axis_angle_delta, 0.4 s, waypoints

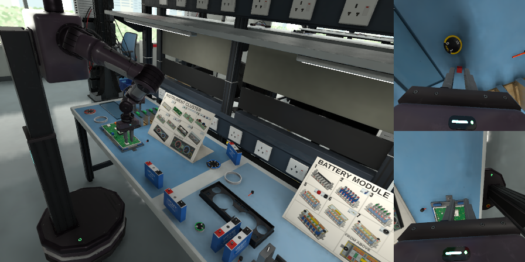R 260 -196 93, 0 0 -100, -100 -1 0, 20. L 551 256 26, 0 0 -100, 86 -51 0, 23. Base. Camera -195 -1204 764, 61 63 -48, 75 -65 9

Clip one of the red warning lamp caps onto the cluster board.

right position: 0.0 -0.1 0.0; rotation: 0.99 -0.12 -0.05 0.4
left position: 0.1 0.0 -1.0; rotation: -0.88 -0.47 -0.07 0.5
base: 0.0 0.0 0.0
